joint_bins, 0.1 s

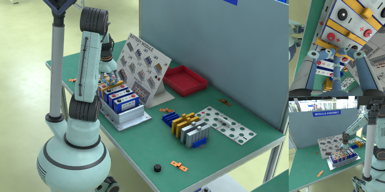R joints -52 0 128 -20 42 66, 229 263 147, 11 0 -99, 99 -1 11, 9, tips 0 -12 144, 12 6 144, -11 6 144. Torso joints 206. Base. Camera -502 -1191 1153, 45 70 -56, 84 -54 0

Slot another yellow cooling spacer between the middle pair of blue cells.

132 130 126 134 128 120 0 128 128 128 128 128 128 128 128 128 128 128 128 128
